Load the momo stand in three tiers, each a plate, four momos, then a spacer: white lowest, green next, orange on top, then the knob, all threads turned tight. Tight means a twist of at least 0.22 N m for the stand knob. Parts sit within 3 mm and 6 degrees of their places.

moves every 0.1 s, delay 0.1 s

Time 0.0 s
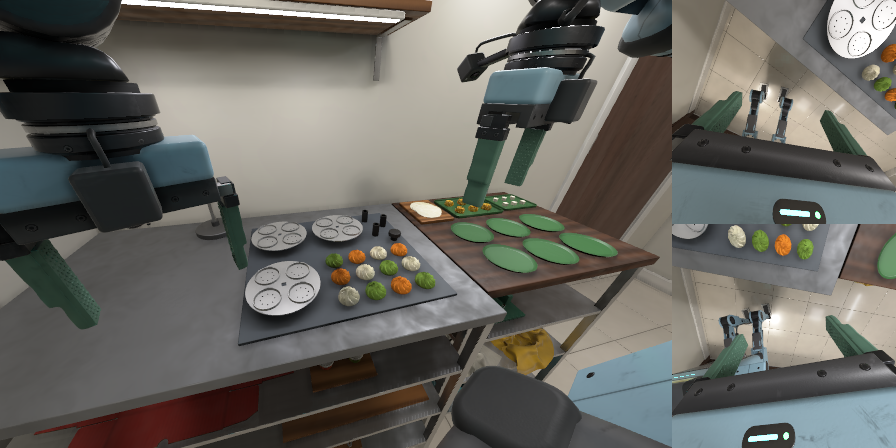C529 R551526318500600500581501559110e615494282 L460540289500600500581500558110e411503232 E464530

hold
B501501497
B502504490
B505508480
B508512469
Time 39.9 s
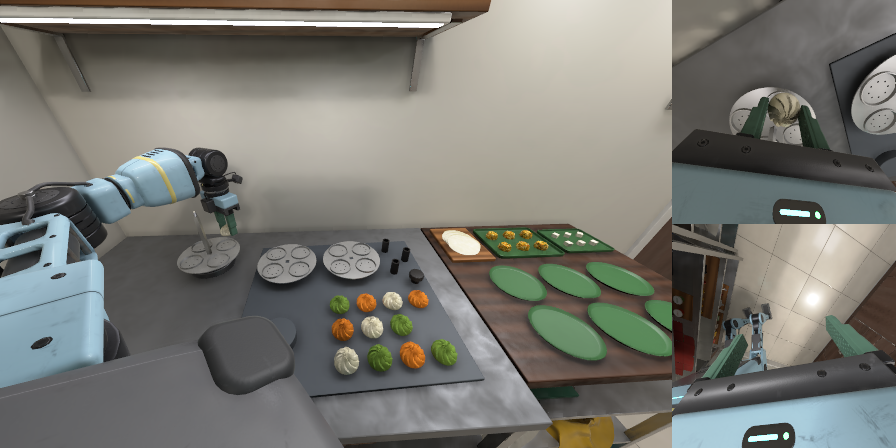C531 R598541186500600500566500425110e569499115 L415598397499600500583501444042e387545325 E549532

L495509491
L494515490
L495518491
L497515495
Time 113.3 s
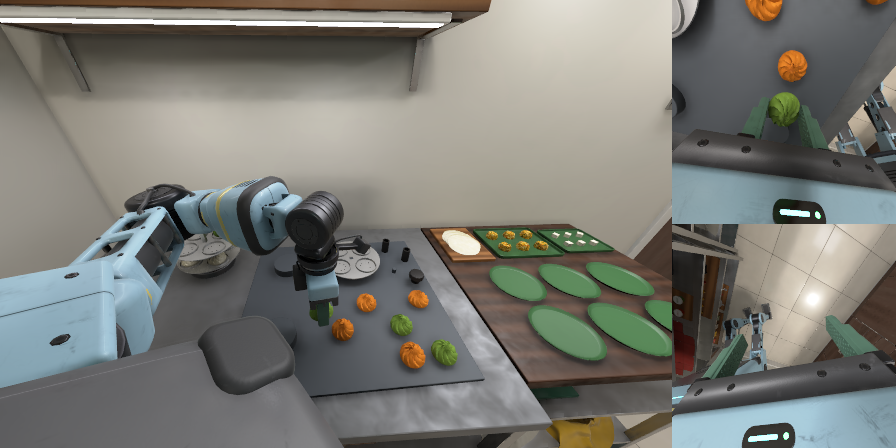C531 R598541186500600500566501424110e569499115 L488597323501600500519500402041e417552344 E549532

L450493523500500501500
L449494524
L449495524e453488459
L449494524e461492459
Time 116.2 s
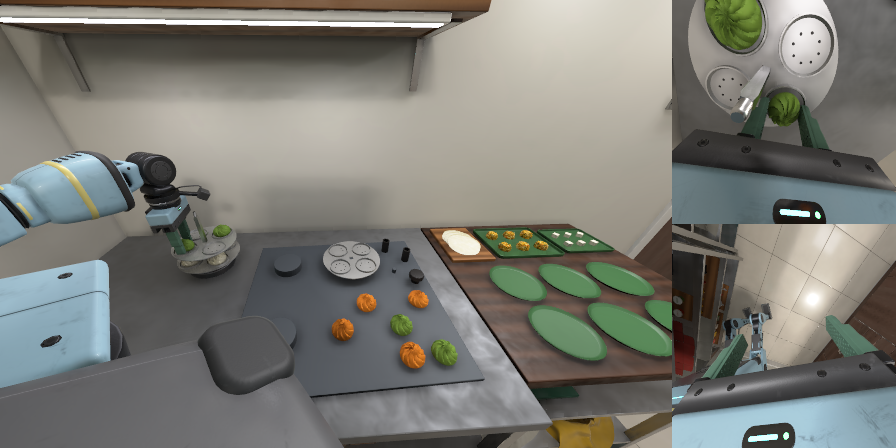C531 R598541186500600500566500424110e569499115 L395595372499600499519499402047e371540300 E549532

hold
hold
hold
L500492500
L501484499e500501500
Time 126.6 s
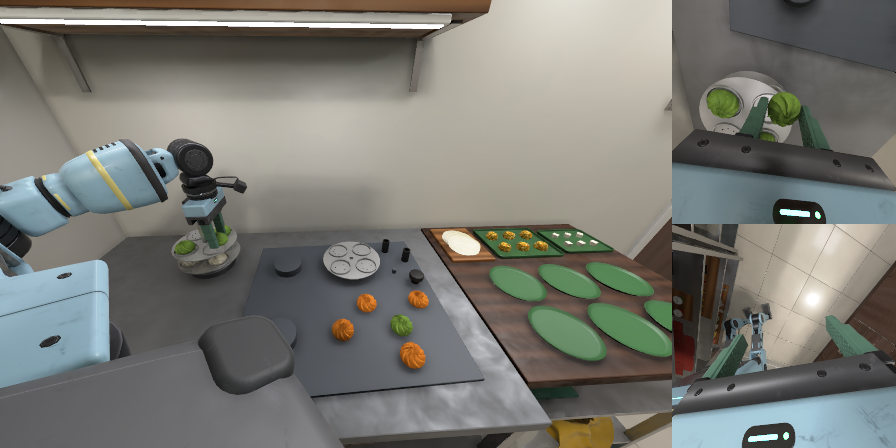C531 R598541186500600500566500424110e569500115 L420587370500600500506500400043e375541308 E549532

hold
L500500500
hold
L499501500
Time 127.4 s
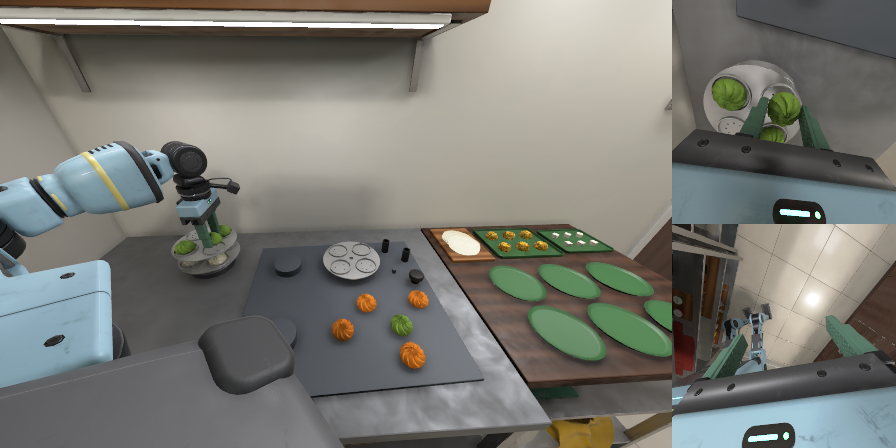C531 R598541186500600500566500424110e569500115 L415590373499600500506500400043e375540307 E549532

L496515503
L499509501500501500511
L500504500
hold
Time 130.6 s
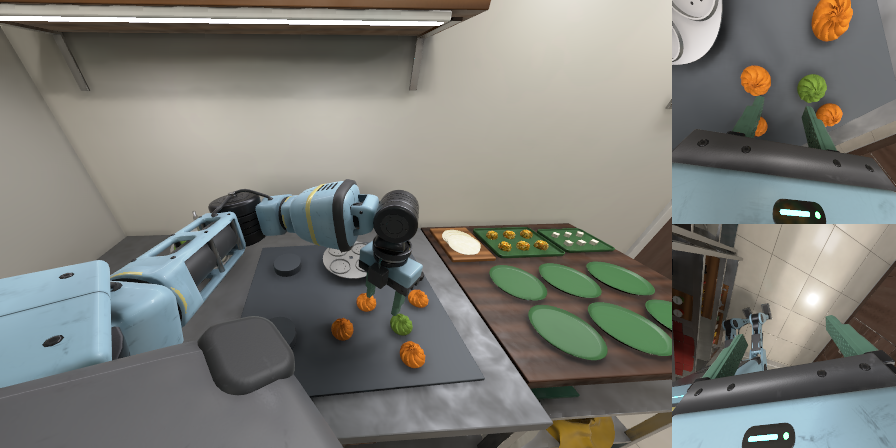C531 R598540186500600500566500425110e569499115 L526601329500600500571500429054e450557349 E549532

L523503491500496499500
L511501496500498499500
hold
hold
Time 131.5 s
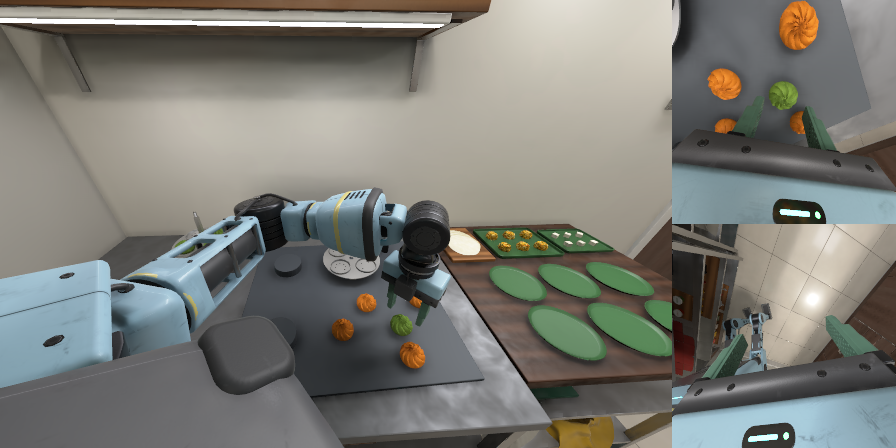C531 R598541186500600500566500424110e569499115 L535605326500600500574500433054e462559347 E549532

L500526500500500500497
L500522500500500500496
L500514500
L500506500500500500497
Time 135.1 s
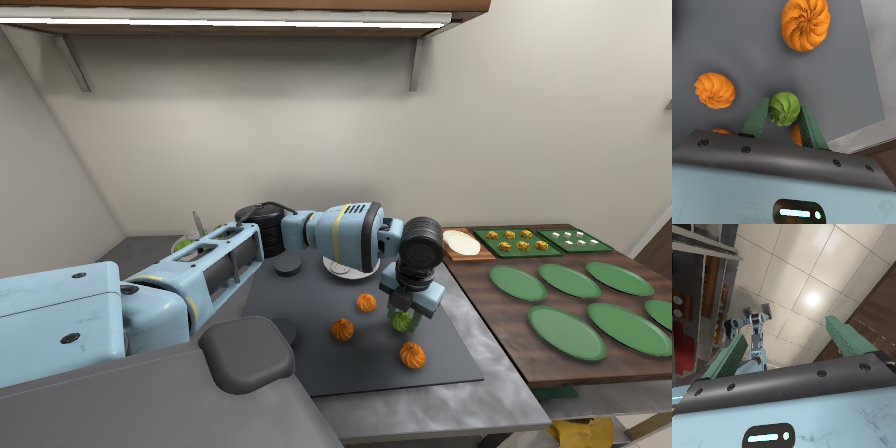C531 R598541186500600500566500424110e569499115 L534611327500600500575500434041e461563347 E549532

L474479521500495500500e472487505
L465481527500493500500e461485505
L461481531500492500500
L460481532500492500500
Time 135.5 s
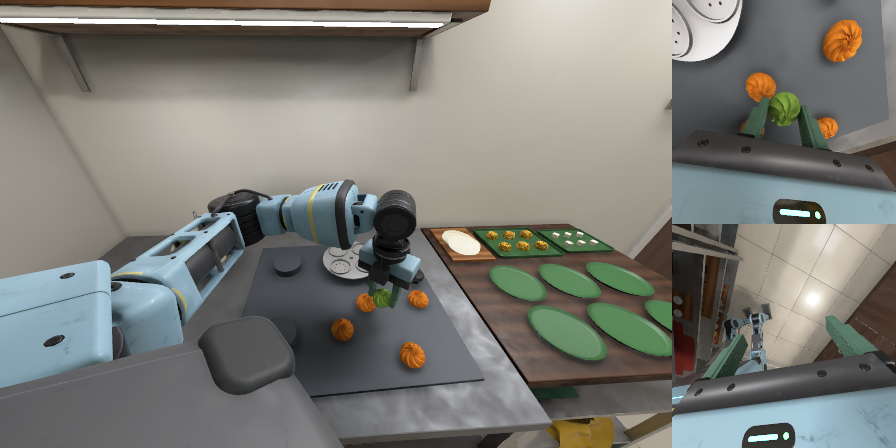C531 R598541186500600500566501425110e569499115 L522602336500600500580500440041e449557349 E549532

L460480532500492500500
L460481532500492501500
L459481532500491501500
L459481532500491500500
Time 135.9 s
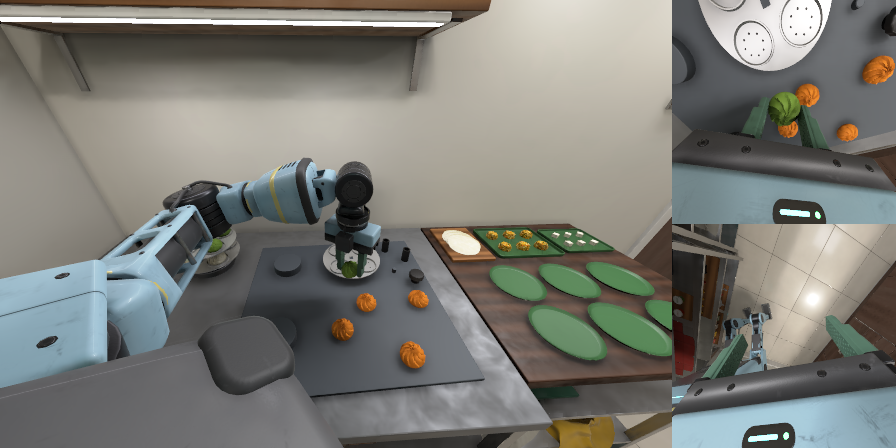C531 R598541186500600500566501425110e569499115 L505593350500600500587500451041e431553348 E549532

L460482531500492500500
L460481532500492500500
L460481532500492501500
L460481532500492501500
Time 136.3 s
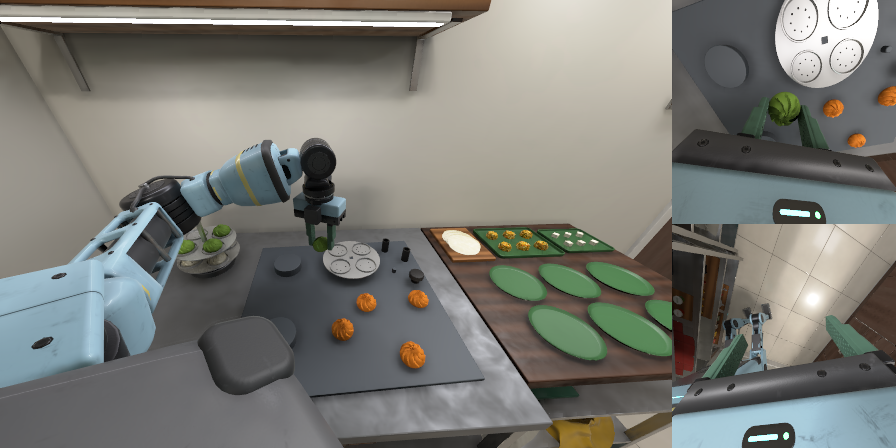C531 R598541186500600500566501425110e569499115 L487585364500600500593500462041e417549344 E549532

L460482532500492500500
L460482532500492500500
L460482532500492501500e488493495
L460481532500492501500e491493495
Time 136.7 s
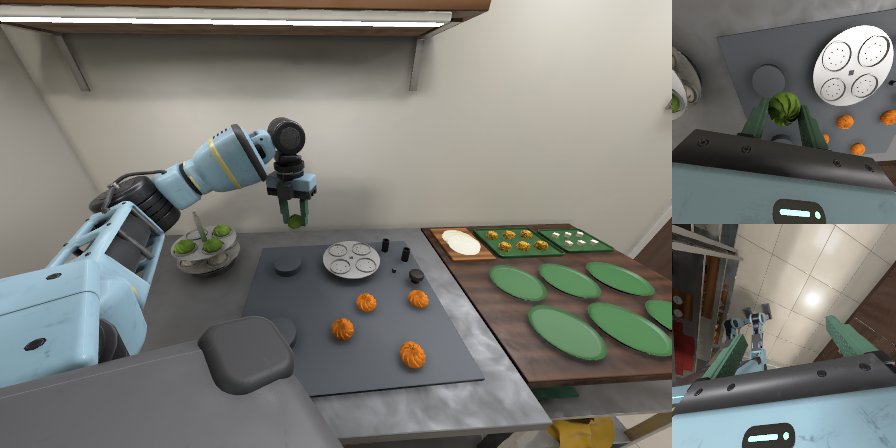C531 R598541186500600500566501425110e569499115 L470577379500600500597500474041e409547340 E549532

L460481532501491500500
L461482531501492500500
L464484528500493500500
L467486526500493501500
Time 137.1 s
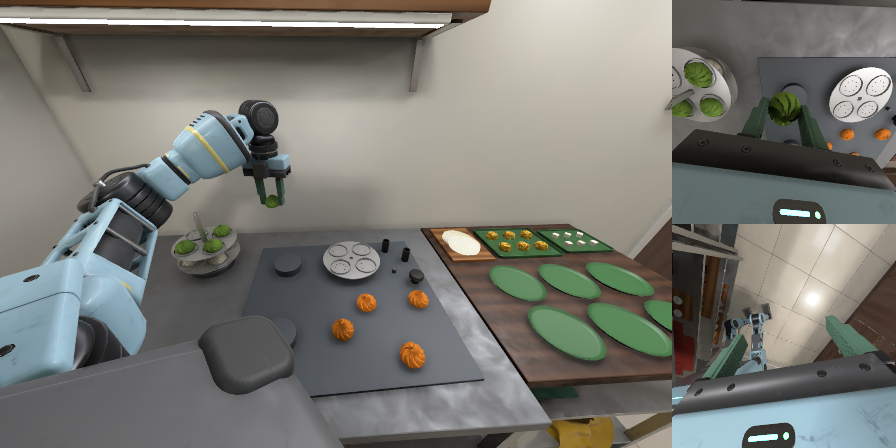C531 R598541186500600500566500424110e569499115 L453569392500600500599500486041e407545339 E549532

L465488524501493501500
L459491522501492500500
L452497518500491500500
L449505510500492501500
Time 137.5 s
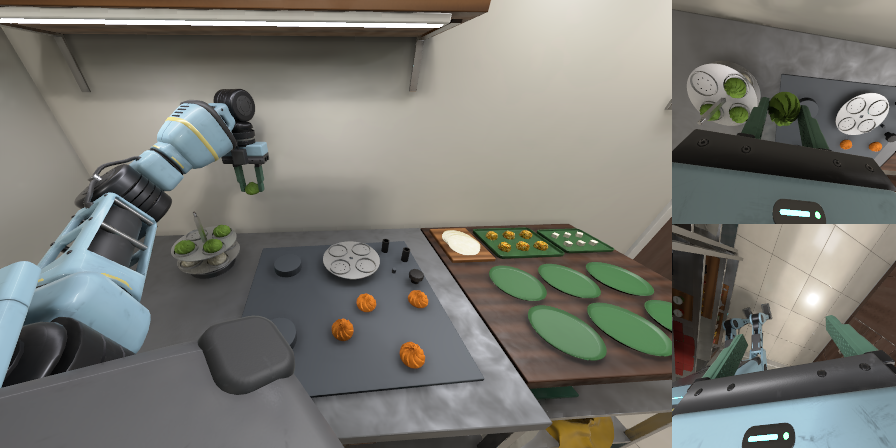C531 R598541186500600500566501425110e569499115 L436565402500600500600500497041e407542339 E549532

L449514501501492501500
L451521493501493501500
L454524487500494500500
Re500500501 L455526484500494500500e470515477
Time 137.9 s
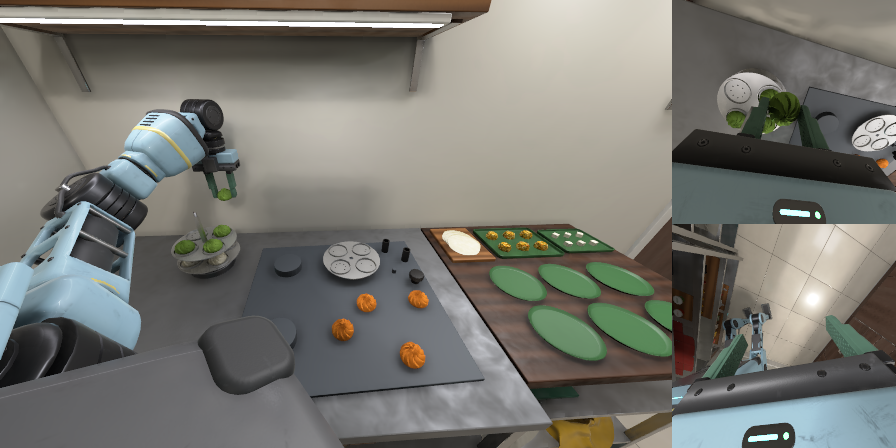C531 R598541186500600500566501424110e569499115 L414571402499600500600501508041e398544334 E549532

L457527484500495500500
L458527484500495500500
L463523486500495500500
L474516490500497500500
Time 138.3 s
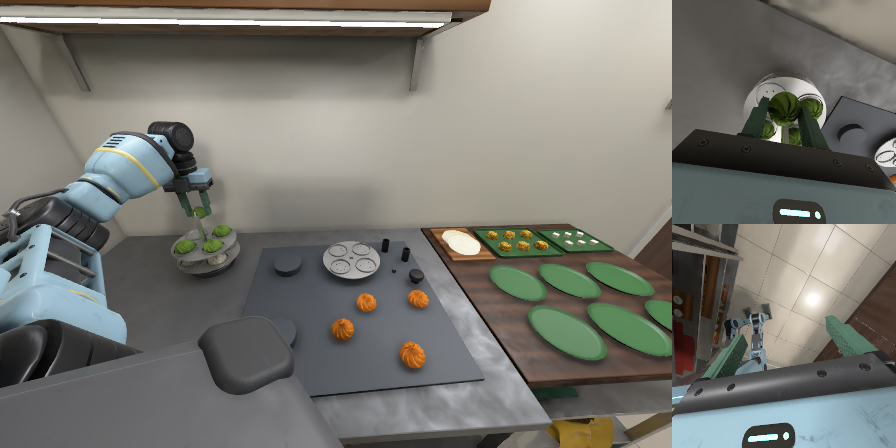C531 R598541186500600500566501425110e569499115 L395583395499600500599501517041e386550323 E549532

L486509494
L494504497500499500500
hold
hold
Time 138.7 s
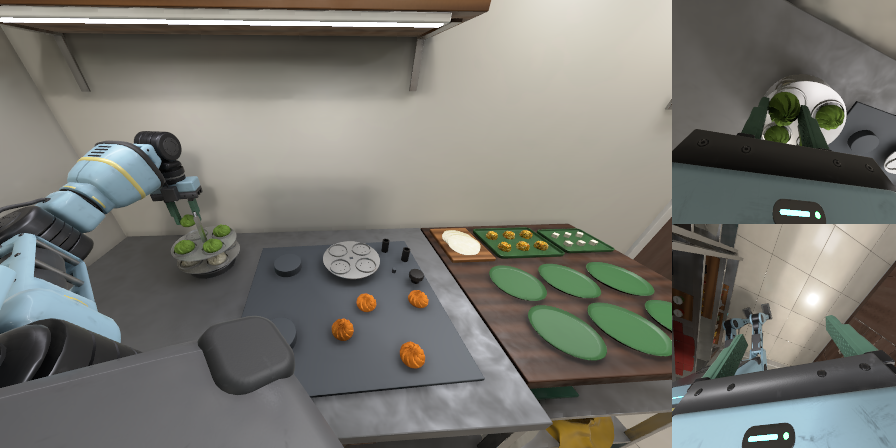C531 R598541186500600500566500424110e569499115 L390586393500600500598500519041e382552319 E549532

hold
L505504498
L509510496
L509515495500500501500
L507518496e497506495
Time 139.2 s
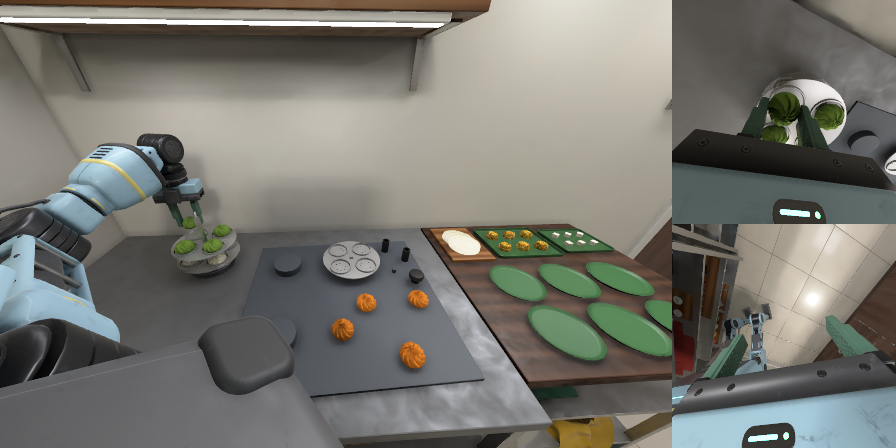C531 R598541186500600500566500424110e569499115 L392588392499600500598501519041e381552318 E549532

L504515498
L501509500500500499513
L499504500
L500501500500500500500
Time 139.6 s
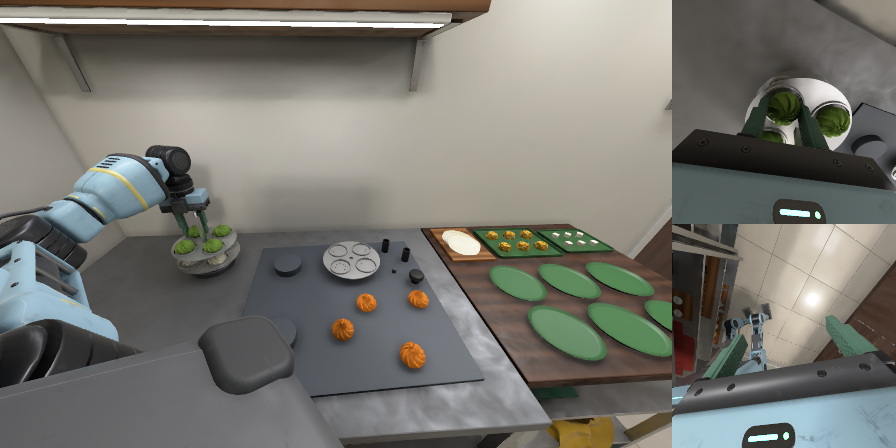C531 R598541186500600500566500424110e569499115 L394595391499600500598501519048e380554316 E549532

L500500500
hold
hold
L500492500
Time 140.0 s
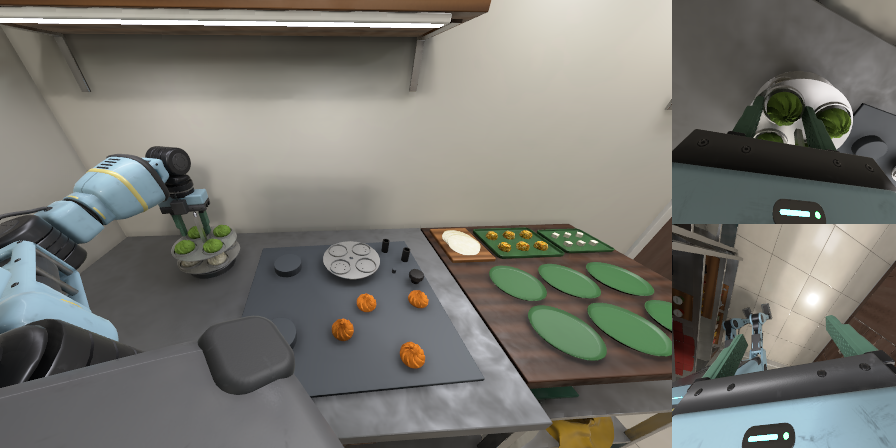C531 R598541186500600500566500424110e569499115 L393595391499600500598501519054e380554316 E549532

L502484500
L510481504501501500500
L520481508
L532481513501503501500
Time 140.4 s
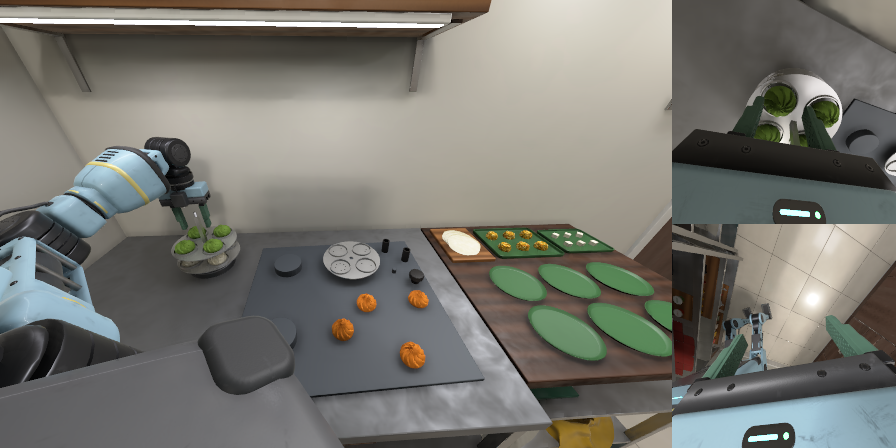C531 R598541186500600500566500424110e569499115 L396589392499600501598501518054e381553318 E549532

L542483516502504501500
L549486516503504500500
L551490514503504500486
L552494511503504500500
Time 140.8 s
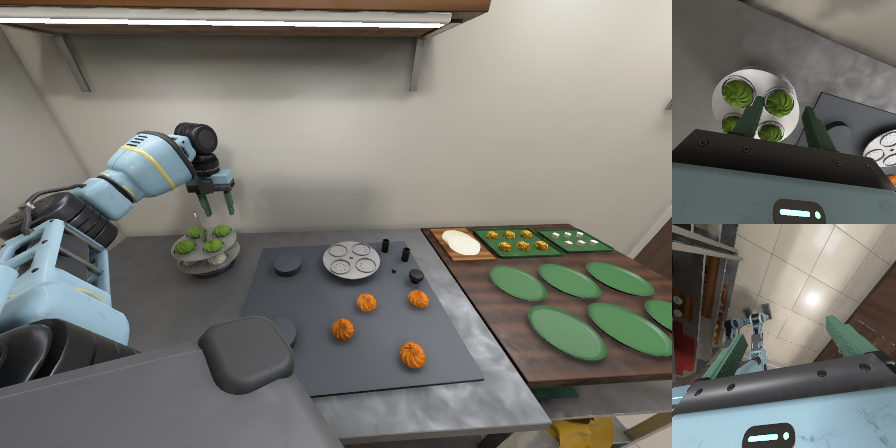C531 R598541186500600500566500425110e569499115 L415582398498600504599501513054e389549326 E549532

L553499508503504500500
L553503504503504500500
L554506501502504500500
L553508499502504500500
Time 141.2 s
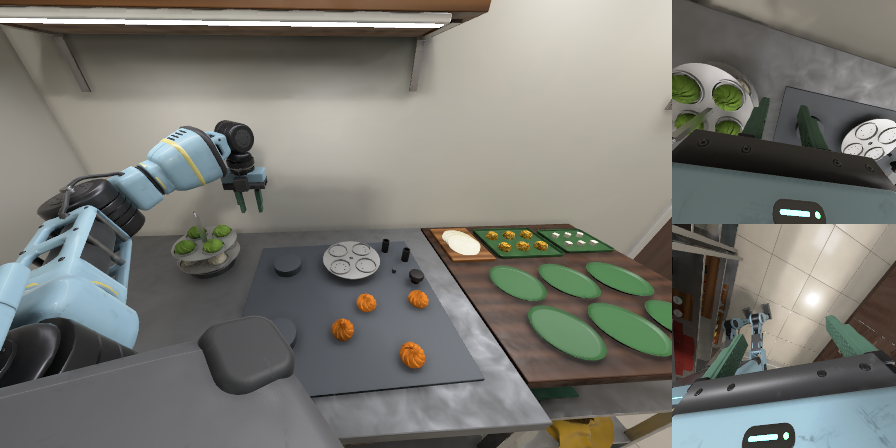C531 R598541186500600500566500424110e569499115 L438582401498600508600501507040e397546333 E549532

L553510499503504500500
L552511498503504500500
Re500500501 L553511498503504500500e525494513
L553510498503504500500e527493513
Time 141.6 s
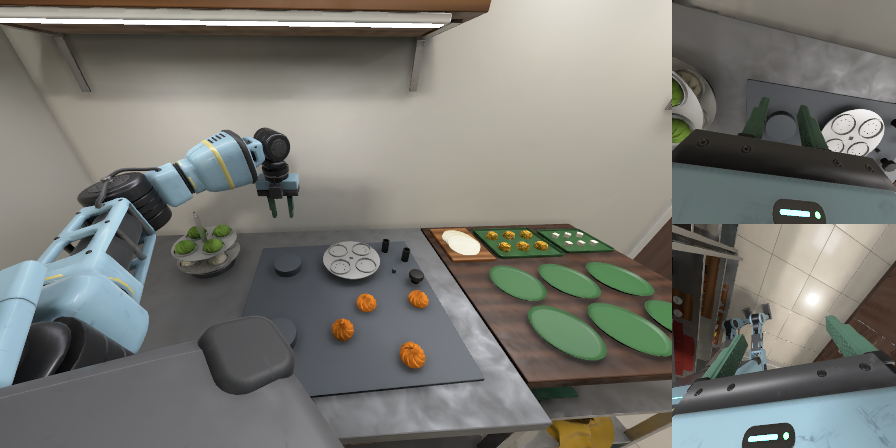C531 R598541186500600500566500424110e569499115 L461586400498599512600501501040e407545339 E549532

L553509498503504499500e530494513
L553511497503505499500
L553510498503505499500
L553510498503504500500
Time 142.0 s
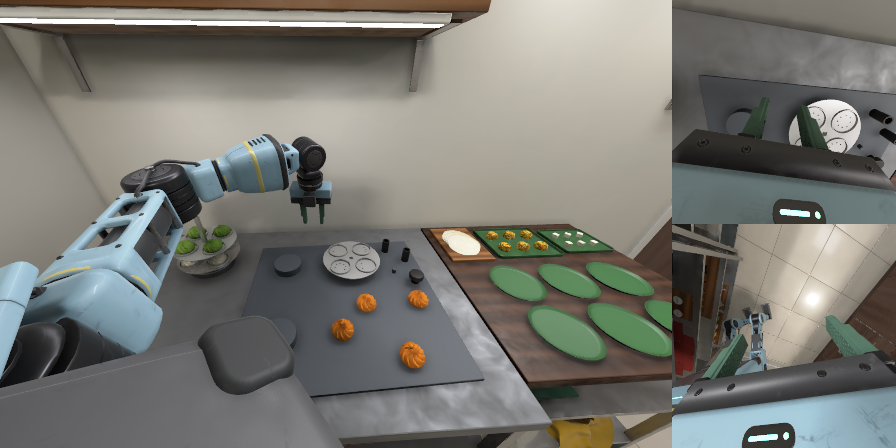C531 R598541186500600500566500424110e569499115 L484591399500599517600501494040e420542345 E549532

L553510498503504500500
L553511498503504499500
L553511498502504499500
L553511497502504499500e544499502
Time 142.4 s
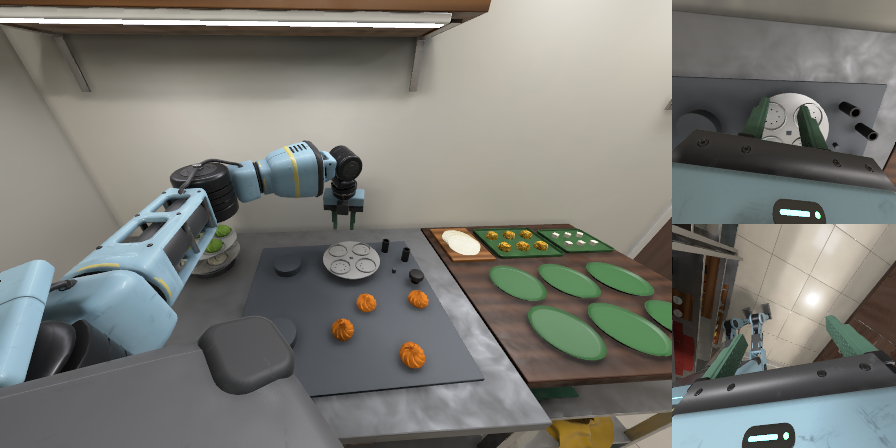C531 R598541186500600500566500425110e569499115 L508596398502598520599501488040e437543349 E549532

L553510497503504499500
L551509498503504500500
L548510498503504500500
L537508498502503499500
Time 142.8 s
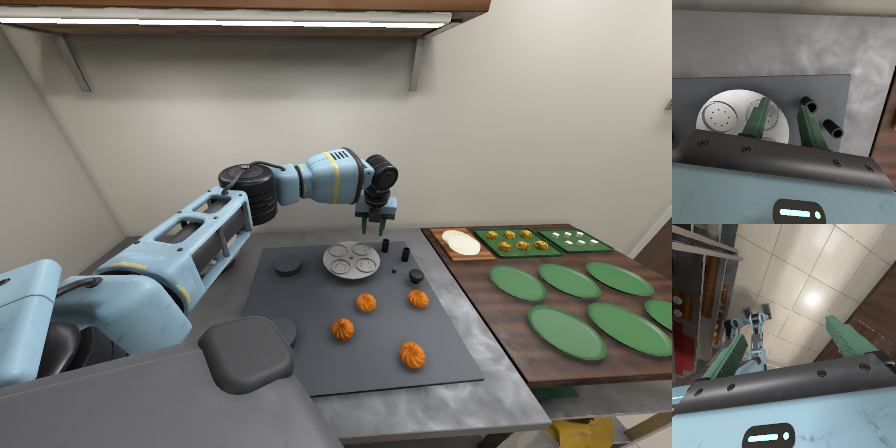C531 R598541186500600500566500424110e569499115 L530600397503597524598501482040e458543348 E549532

L524505498502502499500
L511501500
L503500500
hold
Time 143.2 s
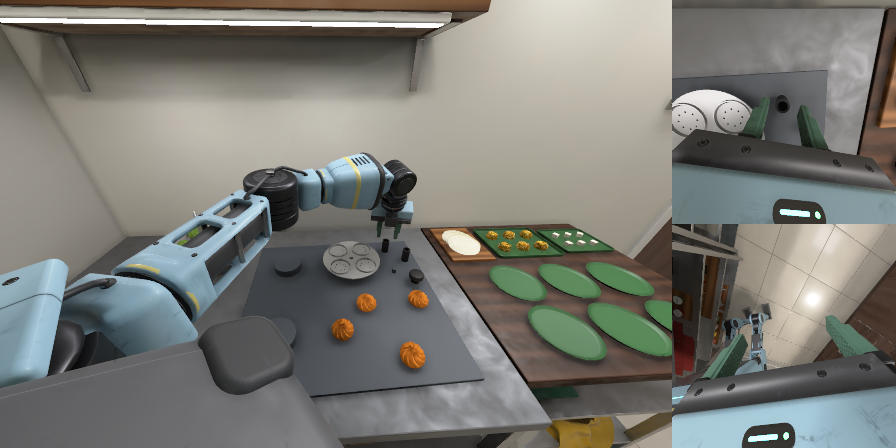C531 R598541186500600500566500424110e569499115 L539602396504597526598501480040e469545346 E549532

hold
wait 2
L500504500
L500509500
L500515500
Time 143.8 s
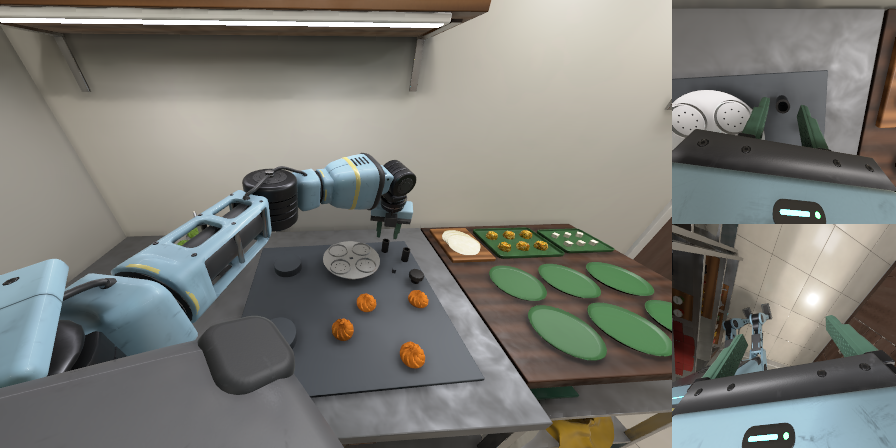C531 R598541186500600500566500424110e569499115 L539602396505596526598501480040e468545346 E549532

L500518500
L500516500
L500511500
hold
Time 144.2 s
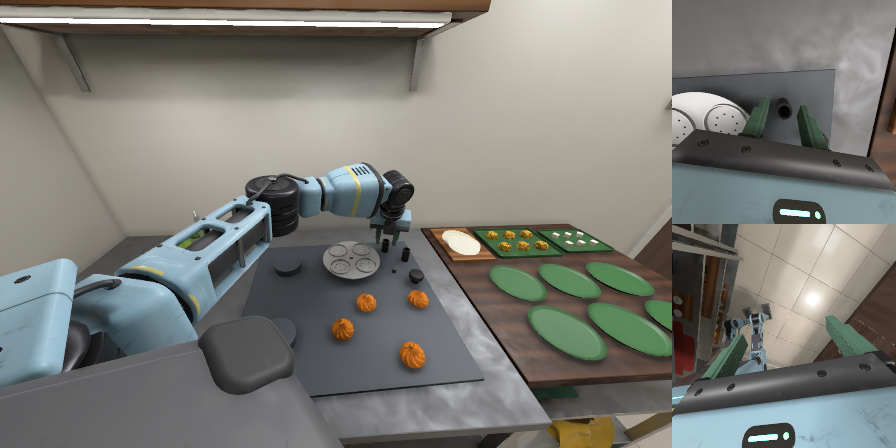C531 R598541186500600500566500425110e569499115 L539609396505597526598501480040e469549346 E549532

hold
L500500500500500500460
hold
hold
hold
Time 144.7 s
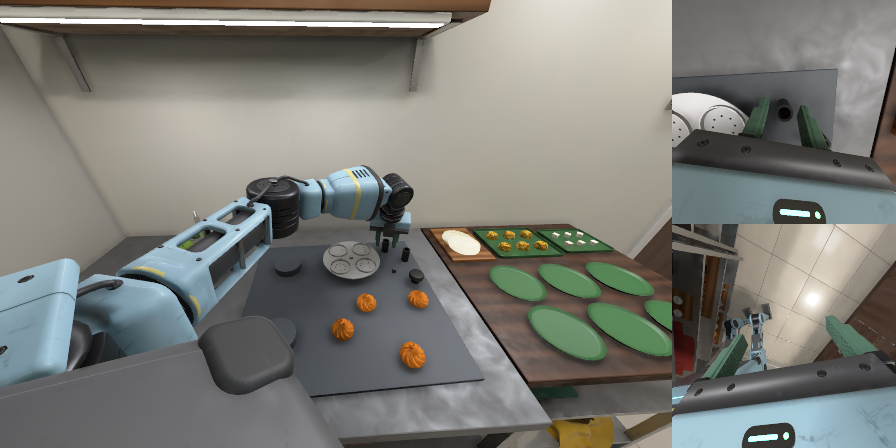C531 R598541186500600500566500424110e569499115 L539610396505596526598501480040e469549346 E549532

hold
hold
hold
hold
L500492500
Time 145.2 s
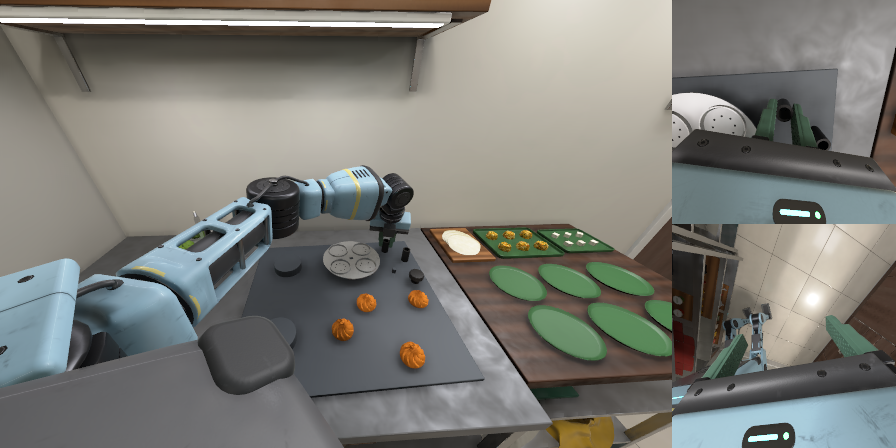C531 R598541186500600500566500424110e569499115 L539610396505597526598501480020e469549346 E549532

L498484500e498489501
L491479499
L482478498500499500500
L469478498499498500500
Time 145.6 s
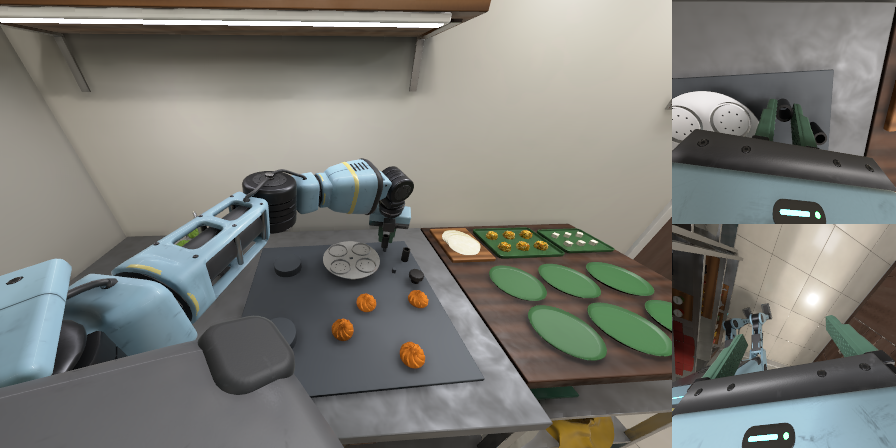C531 R598541186500600500566500424110e569499115 L537605396505596526598501480020e466546347 E549532

L457479497499497500500
L451480495500497500500
L450479495500497500500
L450480495e452493497
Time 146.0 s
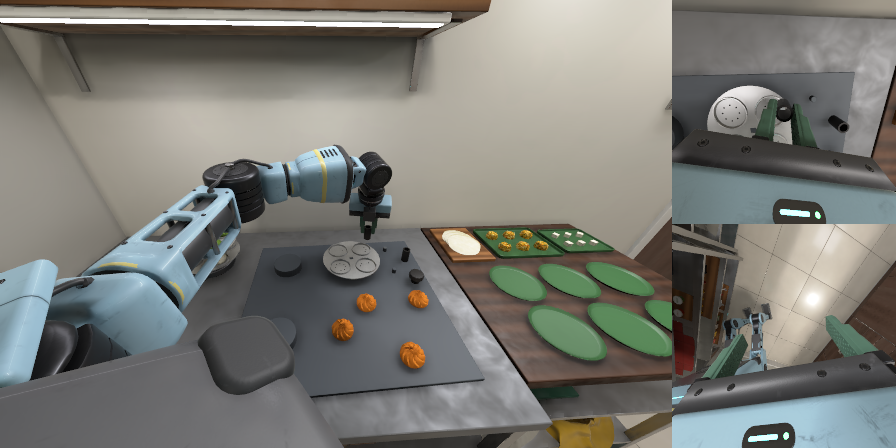C531 R598541186500600500566501425110e569499115 L521595395504596526599500483020e448542349 E549532

L450480495499497501500e454493494
L450480495499497501500
L450481495500497500500
L449481495500497500500
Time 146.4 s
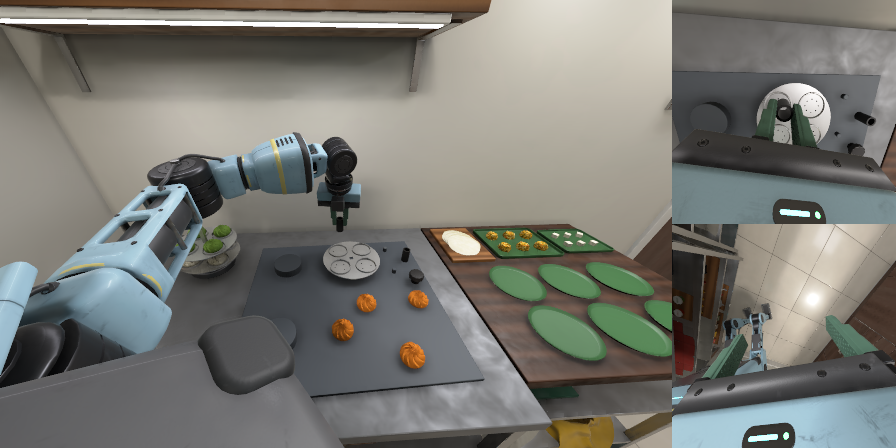C531 R598541186500600500566501424110e569499115 L499587393503597526599501487020e428540347 E549532

L449482495499497500500
L449483496499497500500
L449484496500497501500
L448485495500497501500
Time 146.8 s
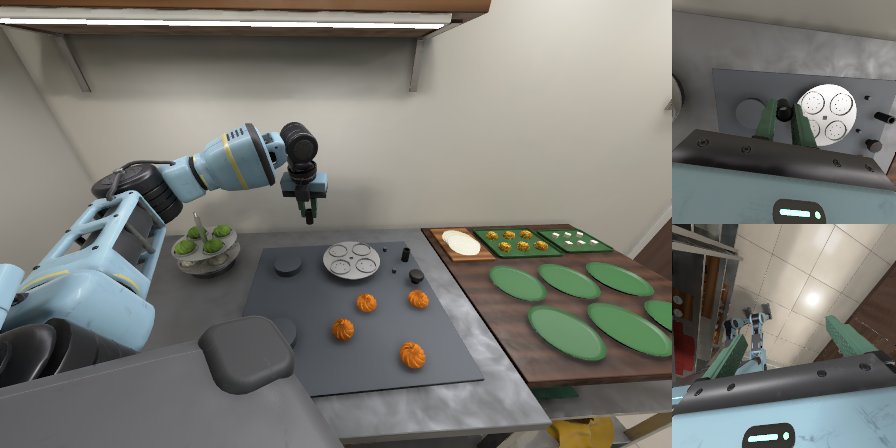C531 R598541186500600500566501424110e569499115 L477579391502597526600500492020e410542340 E549532

L447486494500497500500
L447488495499497500500
L448489495499497501500
L448489495500496501500e476513480
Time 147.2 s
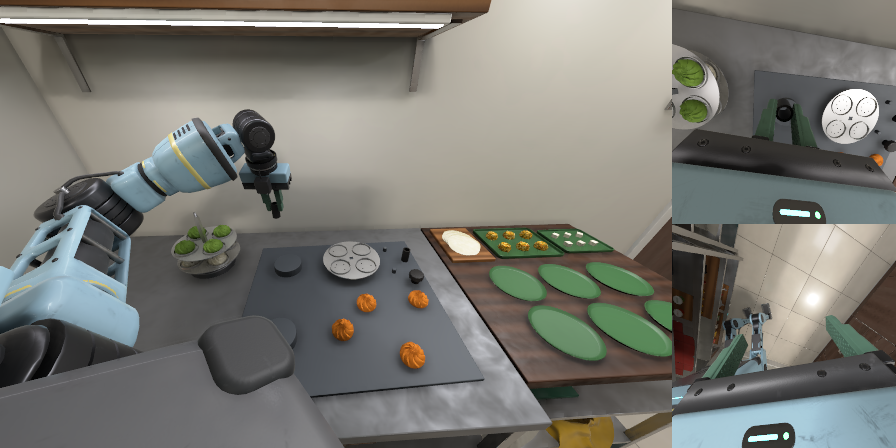C531 R598541186500600500566501424110e569499115 L454573388501597526600500496020e395546332 E549532

Re499501501 L447489495500496500500e479515480
L447489494499497500500e481513480
L448489495500497500500e481504480
Re503502500 L449491495500497501500e481497477
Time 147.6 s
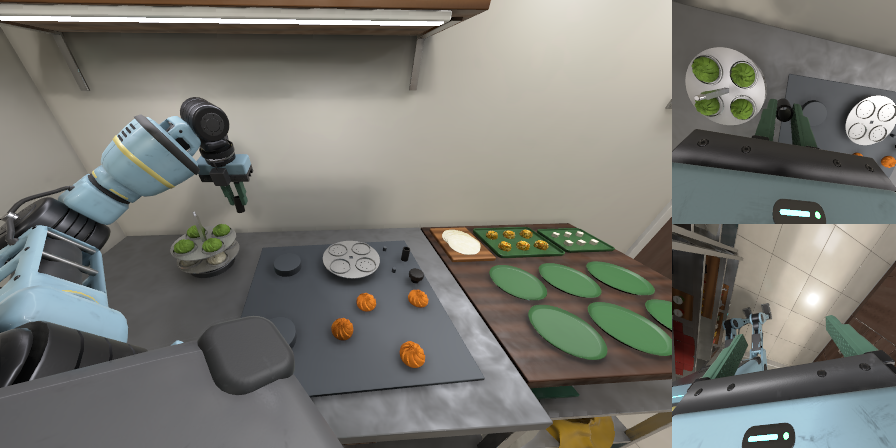C531 R598540186500600500566501425110e568499115 L431567386500597525600500501020e386551323 E549532

Re503504500 L452491495500497501500e482492478
L464492496e487492482
L477494498500499500500e491492487
L489498499
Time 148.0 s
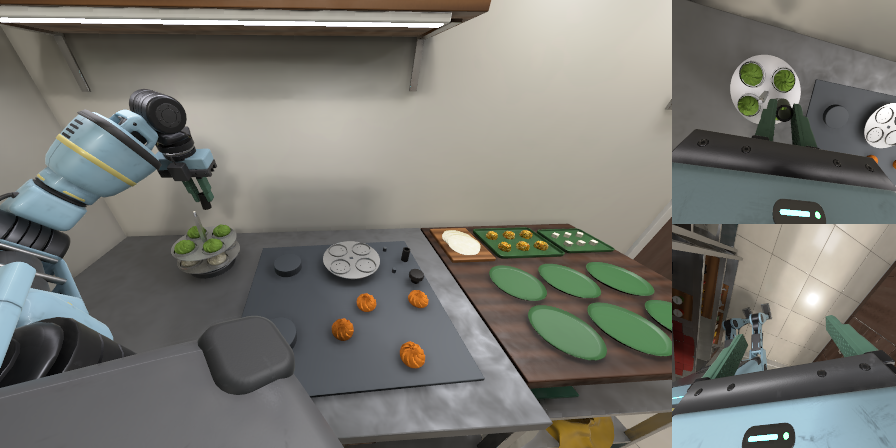C531 R598541186500600500566500424110e569500115 L411563384498597525600501505020e378549313 E549532

L497499500500499500500
hold
hold
L495502499e497498495
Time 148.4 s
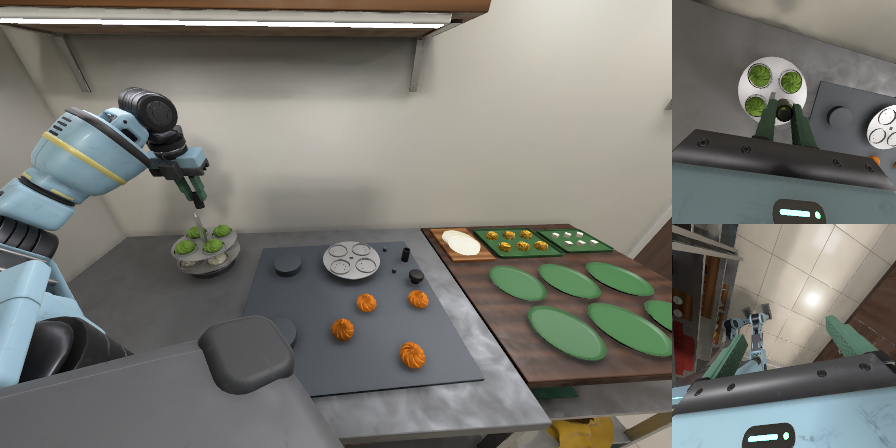C531 R598541186500600500566500424110e569500115 L408563384498597525600501506020e377548312 E549532

L489504498e494494490
L488506498e493493489
L491508499e494494490
L496510500e495495491
